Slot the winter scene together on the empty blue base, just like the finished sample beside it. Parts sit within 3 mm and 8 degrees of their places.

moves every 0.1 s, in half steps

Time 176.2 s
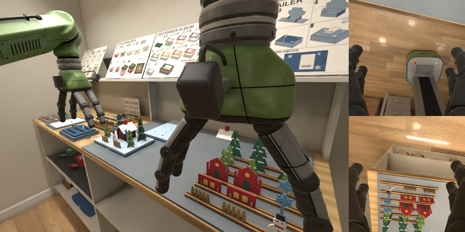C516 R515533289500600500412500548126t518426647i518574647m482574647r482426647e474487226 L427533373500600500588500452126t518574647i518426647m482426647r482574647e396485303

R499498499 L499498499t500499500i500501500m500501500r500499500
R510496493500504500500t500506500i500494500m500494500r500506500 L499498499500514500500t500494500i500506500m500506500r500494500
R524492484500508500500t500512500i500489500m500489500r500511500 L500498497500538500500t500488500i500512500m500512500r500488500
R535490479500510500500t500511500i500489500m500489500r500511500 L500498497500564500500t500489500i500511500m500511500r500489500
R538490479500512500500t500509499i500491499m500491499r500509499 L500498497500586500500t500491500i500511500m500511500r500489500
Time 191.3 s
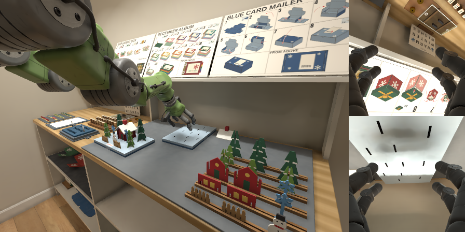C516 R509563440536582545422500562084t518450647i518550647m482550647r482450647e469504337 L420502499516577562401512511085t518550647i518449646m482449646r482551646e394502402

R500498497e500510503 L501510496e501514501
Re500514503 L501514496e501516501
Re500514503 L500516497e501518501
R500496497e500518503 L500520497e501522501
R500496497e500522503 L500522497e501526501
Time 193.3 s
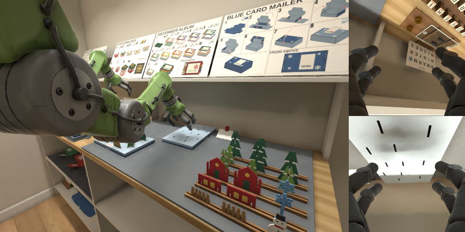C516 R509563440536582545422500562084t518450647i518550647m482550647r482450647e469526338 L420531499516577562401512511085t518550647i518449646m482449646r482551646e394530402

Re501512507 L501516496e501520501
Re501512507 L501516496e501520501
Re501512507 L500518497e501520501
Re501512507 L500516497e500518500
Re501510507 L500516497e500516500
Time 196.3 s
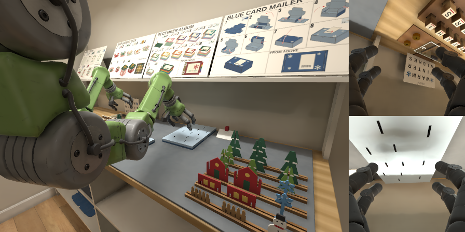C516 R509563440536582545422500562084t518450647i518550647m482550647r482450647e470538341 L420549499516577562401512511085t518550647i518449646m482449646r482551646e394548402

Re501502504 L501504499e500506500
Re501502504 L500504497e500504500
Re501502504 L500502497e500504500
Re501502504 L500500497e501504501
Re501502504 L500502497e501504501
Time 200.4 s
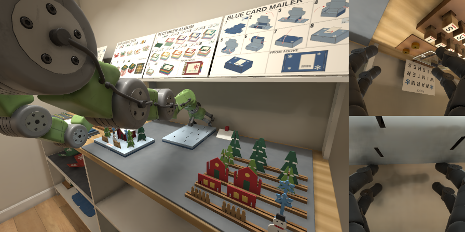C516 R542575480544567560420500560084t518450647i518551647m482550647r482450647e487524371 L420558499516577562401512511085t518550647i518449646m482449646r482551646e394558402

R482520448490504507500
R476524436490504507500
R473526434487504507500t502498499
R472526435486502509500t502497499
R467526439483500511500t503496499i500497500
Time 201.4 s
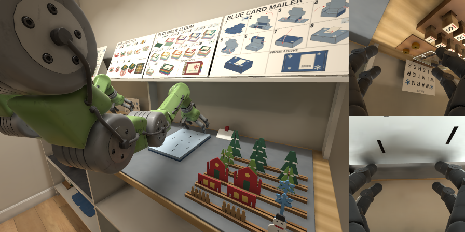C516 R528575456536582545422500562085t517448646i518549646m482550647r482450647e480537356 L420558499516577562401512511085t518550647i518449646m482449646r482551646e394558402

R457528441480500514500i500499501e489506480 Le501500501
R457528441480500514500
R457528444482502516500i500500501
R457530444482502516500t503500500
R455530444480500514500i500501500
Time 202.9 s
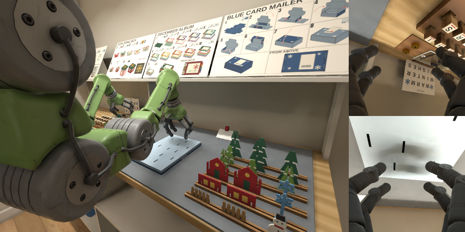C516 R505569425516595526414501551058t519462646i518536647m482535647r482465647e473537340 L420558499516577562401512511085t518550647i518449646m482449646r482551646e394558402

R440486410490472504500t500511500i500488500m500488500r500512500e474498432 Le501504501
R439486408490472504500t500512500i500488500m500488500r500512500e476506434
R440484410490472504500t500512500i500488500m500488500r500512500e480510441
R449488424492476506500t500512500i500493500m500493500r500507500e484510453
R462492442492482506500t500505500i500494500m500495500r500505500e489506466
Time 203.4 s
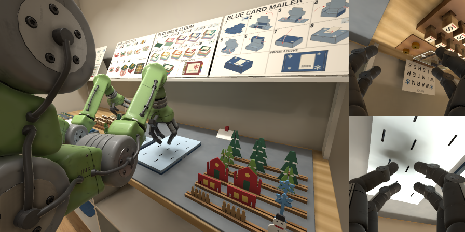C516 R489565401507597522404501526020t519482646i518518647m482518647r482482647e466540322 L420558499516577562401512511085t518550647i518449646m482449646r482551646e394559403

R479496468494490503500t500505500i500496500m500496500r500504500e496502484
Rt500506498i500489496m500490496r500510496
Rt500519492i500473487m500473487r500527487
R500498497t500502499i500496499m500496499r500503499
Rt500494503i500510504m500508504r500492504
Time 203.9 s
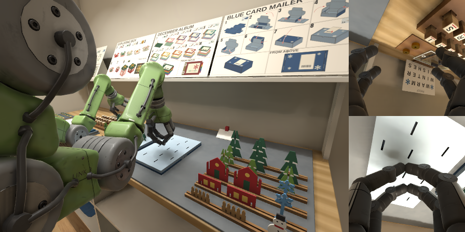C516 R487565398506598520403501524000t519491644i518504642m482506643r482494643e466540320 L420558499516577562401512511085t518550647i518449646m482449646r482551646e394559403

R500494497t500494503 L500492497
R500484497e501486501 L500484497e499476493
R500474497e501474501 L500474497e497464492
R500464497e501464501 L500464497e499460496
R500458497e501458501 L500456497e500458500
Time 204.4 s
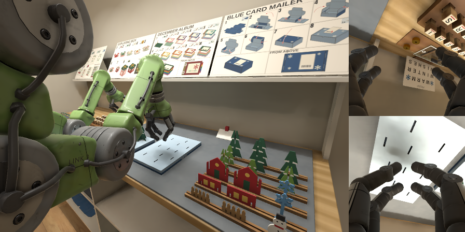C516 R487558398506598520403501524013t519485646i518515646m482514646r482486646e466535320 L420552499516577562401512511085t518550647i518449646m482449646r482551646e394553402

R500448497e501450501 L500446497e501450501
R500444497e503446503 L500442497e501448504
R500442497e501446504 L500440497e501448504
R500448497e503452503 L500448497e500452503
R500454497e501456501 L500454497e500456500
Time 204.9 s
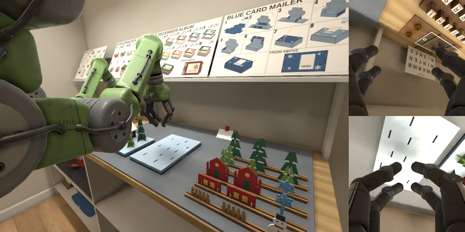C516 R487544398506598520403501524013t519485646i518515646m482514646r482486646e466521320 L420538499516577562401512511085t518550647i518449646m482449646r482551646e394539403

R500456497e501456501 L499454499e500456500
R500456497e501456501 L499452499e500454500
R500456497e501456501 L500454497e500456500
R500454497e501456501 L500454497e501456501
R500454497e501454501 L500454497e501456501
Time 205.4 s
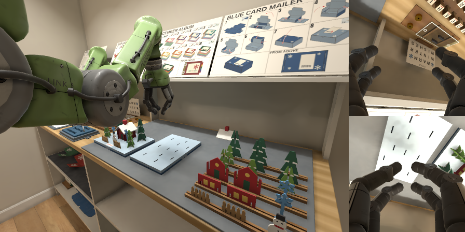C516 R487532398506598520403501524013t519485646i518515646m482514646r482486646e466509320 L420525499516577562401512511085t518550647i518449646m482449646r482551646e394527403

R499454499e501456501 L500454497e500456500
R500456497e501456501 L500454497e500456500
R500456497e501458501 L500456497e500456500
R500456497e501456501 L500454497e500456500
R500454497e501456501 L500454497e500456500
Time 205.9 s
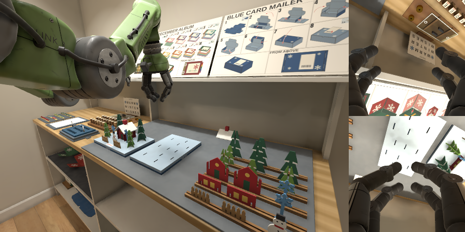C516 R487522398506598520403501524013t519485646i518515646m482514646r482486646e466498320 L420515499516577562401512511085t518550647i518449646m482449646r482551646e394515403

R500454497e501456501 L500452497e501456501
R500456497e501458501 L500454497e501458501
R500460497e501460501 L500458497e500460500
R500462497e501462501 L500462497e500460497
R500466497e500464500 L500466497e499462496
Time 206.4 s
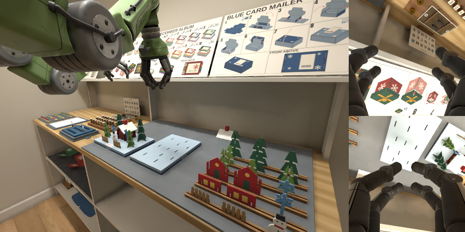C516 R487511398506598520403501524013t519485646i518515646m482514646r482486646e466486320 L420504499516577562401512511085t518550647i518449646m482449646r482551646e394504403

R500476497e500472500 L500474497e499470496
R500486497 L500486497e500484497
R500494497
hold
hold
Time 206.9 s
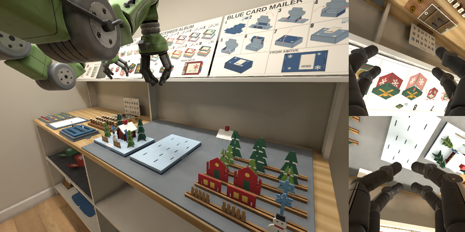C516 R487507398506598520403501524013t519485646i518515646m482514646r482486646e466483320 L420501499516577562401512511085t518550647i518449646m482449646r482551646e394500402

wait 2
R500498497
R504498501 B497500500
R508498506 B494500500
R510498510 B491500500
R511496511 B489500500
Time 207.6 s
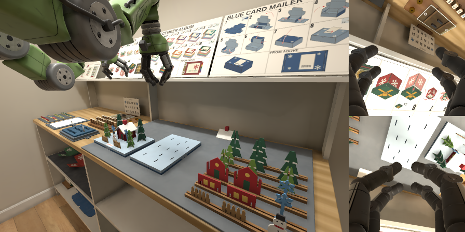C516 R487507399506598520403501524013t519485646i518515646m482514646r482486646e465482320 L419501498516577562401512511085t518550647i518449646m482449646r482551646e392500400

R514498514 B487500500
R517498517 B486500500
R517498520 B485500500
R517498520 B486500500
R516498516 B488500500
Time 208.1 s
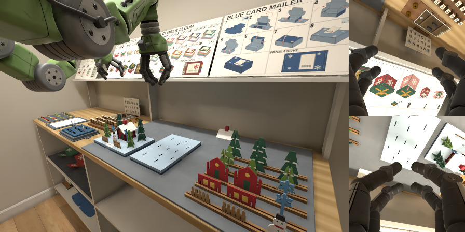C516 R487507398506598520403501524013t519485646i518515646m482514646r482486646e463481320 L414500492516577562401512511085t518550647i518449646m482449646r482551646e388500395

R511498511 B491500500
R509498508501500501500 B493500500
R507500504
hold
hold
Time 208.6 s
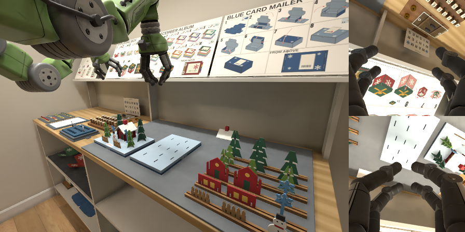C516 R487507398505598520403500524013t519485646i518515646m482514646r482486646e462481320 L412500489516577562401512511085t518550647i518449646m482449646r482551646e386500392

hold
hold
hold
R517512472499490499500
R537526449496480496500
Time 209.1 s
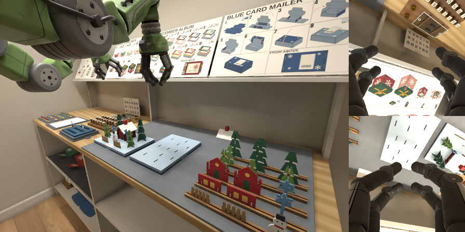C516 R488508397505598520402501521013t519485646i518515646m482514646r482486646e463482319 L412500489516577562401512511085t518550647i518449646m482449646r482551646e386500392

R551542432494474497500
R558552425493470496500
R559556421493468496500
R558556422493468496500
R558558422492468497500
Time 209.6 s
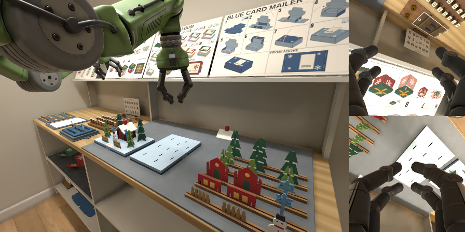C516 R503522377503599515400504493013t519485646i518515646m482514646r482486646e463487306 L412500489516577562401512511085t518550647i518449646m482449646r482551646e386500392

R556558424492466497500
R558558422493466496500
R558556422493468496500
R558556422493468496500
R556556424493468496500
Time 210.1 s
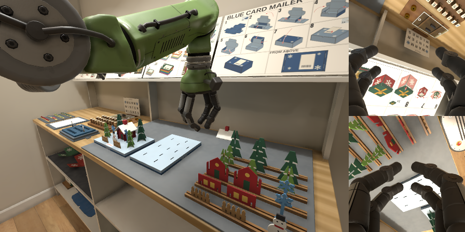C516 R519537357502599510407505463013t519485646i518515646m482514646r482486646e463490299 L412500489516577562401512511085t518550647i518449646m482449646r482551646e386500392

R556558424492468497500e510504490
R559556424493468499500e514502494
R559554421493468499500e518506496
R559548421494468497500e523508497
R561542419494468497500e528504497
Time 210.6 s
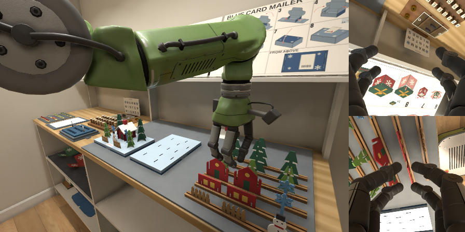C516 R533551339500600505421503439013t519485646i518515646m482514646r482486646e467492297 L412501489516577562401512511085t518550647i518449646m482449646r482551646e386500392

R562534421493468499500e534500497
R552524431493474499500e533498499
R541514448496480499500e527498499
R521506470e516498499
R507498490499496499500e506500500
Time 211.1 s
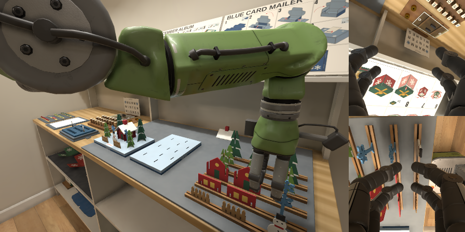C516 R547559321499600501438500422013t519485646i518515646m482514646r482486646e474491296 L412500489516577562401512511085t518550647i518449646m482449646r482551646e386500392

R499496499e501500501
Re499500501
hold
hold
R496506479499500499500
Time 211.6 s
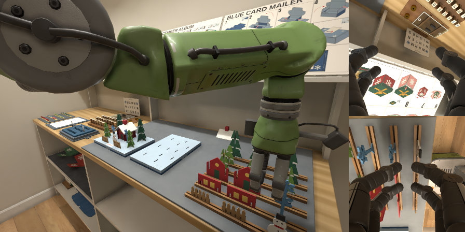C516 R547559321500600500438500422013t519485646i518515646m482514646r482486646e474491296 L412500489516577562401512511085t518550647i518449646m482449646r482551646e386500392

R490516462
R489530463
R493540476
R497538489
R500526497
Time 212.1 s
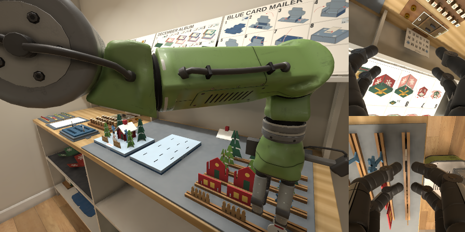C516 R545566314500600500438500422013t519485646i518515646m482514646r482486646e472494294 L412500489516577562401512511085t518550647i518449646m482449646r482551646e386500392

R499514499
hold
hold
Rt500503500i500498500m500498500r500502500
Rt500505500i500496500m500495500r500505500
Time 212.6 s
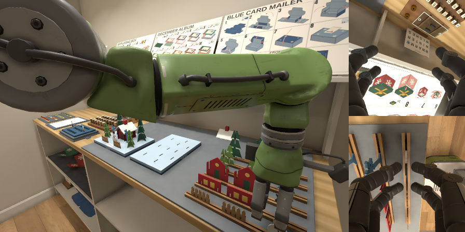C516 R545568314500600500438500422012t519486647i518514646m482514646r482486646e472495294 L412500489516577562401512511085t518550647i518449646m482449646r482551646e386500392

Rt500505500i500496500
Rt500505500i500496500m500495500r500505500
Rt500505500i500496500m500495500r500505500
Rt500505500i500496500m500495500r500505500
Rt500501499i500499499m500499499r500501499
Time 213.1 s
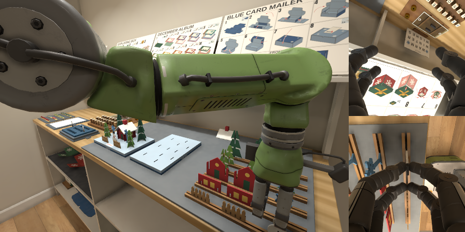C516 R545568314500600500438500422000t519493647i518510647m482507647r482493647e472495294 L412500489516577562401512511085t518550647i518449646m482449646r482551646e386500392

Rt500512493i500481490m500482490r500518490
Rt500523485i500465477m500467477r500533477
Rt500530479i500457467m500459466r500541466
Ri500459468
Rm500460468r500540468
R499498499
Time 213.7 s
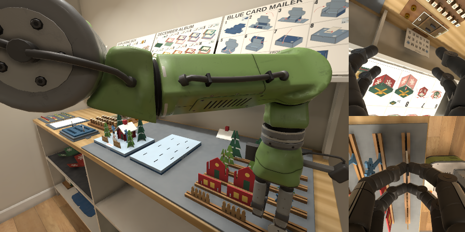C516 R545568314500600500438500422000t519495645i518507645m482505645r482495645e472495294 L412500489516577562401512511085t518550647i518449646m482449646r482551646e386500392

R499492499
R499484499500502500500
R499464501500506500500
R497446506500512500500
R486442525501522501500
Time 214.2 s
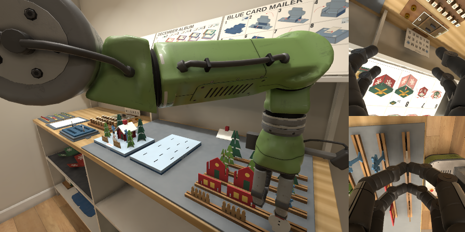C516 R545561315500600500434500425000t519496645i518508645m482505645r482496645e471493294 L412500489516577562401512511085t518550647i518449646m482449646r482551646e386500392

R476446550503534503500
R466464568501538504500
R463482579501538504500
R461496582501540504500
R462498581503540506500
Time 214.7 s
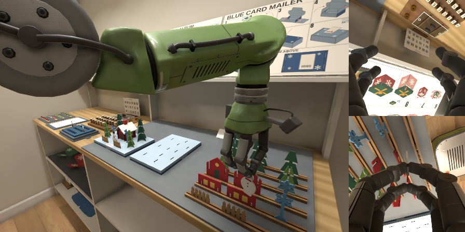C516 R537553333498600501413499451000t519496645i518507645m482505645r482496645e469492298 L412500489516577562401512511085t518550647i518449646m482449646r482551646e386500392

R462498581503538506500
R462498581501538504500e506502523
R461498582501538504500e506500525
R461500582503538506500e509500528
R461500582503540506500e509504531 Le501500504
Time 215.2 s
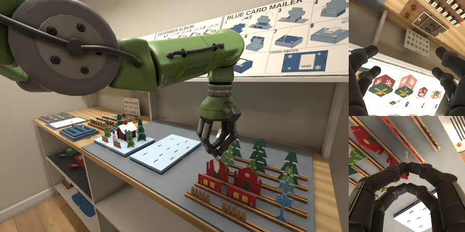C516 R526553355495600503401495484000t519496645i518507645m482505645r482496645e470493304 L412500489516577562401512511085t518550647i518449646m482449646r482551646e386500392

R463498582501540504500
R462498581501538504500
R462498581501538504500
R462498581501538504500
R462498581500540506500
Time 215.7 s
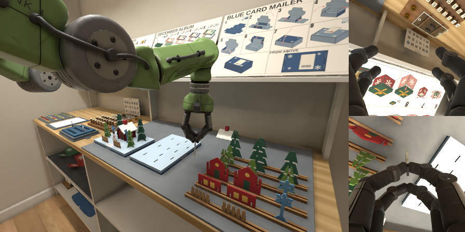C516 R516553378493600505402492520000t519496645i518508645m482505645r482496645e472494314 L412500489516577562401512511085t518550647i518449646m482449646r482551646e386500392

R462498581501540507500
R463500579503538506500
R465508578501538504500
R465520572500538506500
R475534551500532506500
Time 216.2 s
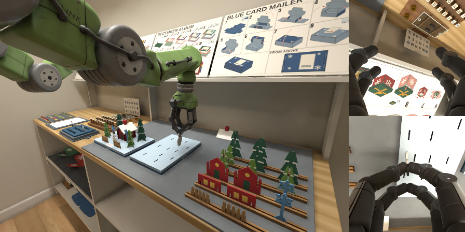C516 R506556400490599507416488553000t519496645i518508645m482505645r482496645e474493328 L412500489516577562401512511085t518550647i518449646m482449646r482551646e386500392

R486542528501524504500
R496530510501514501500
R500514500
hold
hold
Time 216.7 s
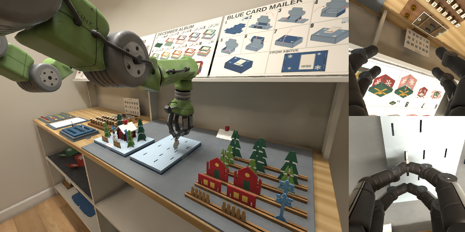C516 R504562404489599508423486563000t519496645i518508645m482505645r482496645e474494331 L412500489516577562401512511085t518550647i518449646m482449646r482551646e386500392

hold
hold
R501506496507496501500
R503512494510494504500
R501512493507496504500
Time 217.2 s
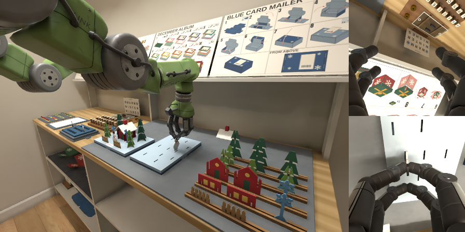C516 R504564404487599511422483560000t519496645i518508645m482505645r482496645e474496329 L412501489516577562401512511085t518550647i518449646m482449646r482551646e386500392

R501506496
R501502496
R506500494
R506502492
R507502490
